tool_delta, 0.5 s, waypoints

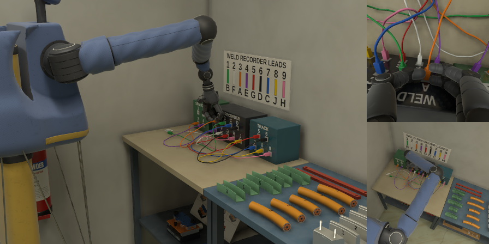R 159 633 2351, 20 98 8, -54 4 84, 6, tips 0 -16 159, 15 11 160, -15 13 160. Base. Camera 739, 0 26 97, 100 2 0

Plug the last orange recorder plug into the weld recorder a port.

R500501502500500500521t500491500i500512500m500512500 B500500500
